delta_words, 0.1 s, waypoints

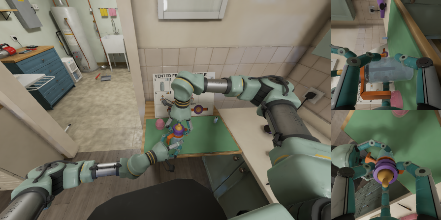R 65 441 362, -1 100 -2, 94 1 35, 54, tips 0 -36 146, 31 16 146, -30 16 146. L 69 521 340, 81 13 57, 20 86 -47, 58, tips 0 31 144, 23 -8 144, -49 -27 146. Base. Camera 593, 0 66 75, 100 0 0

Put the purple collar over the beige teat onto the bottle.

R away 1 cw 23 close 14t501524491i475482488m521488492 L near 1 tipaway 0 close 14t500495499i490501496m519511498 B500500501
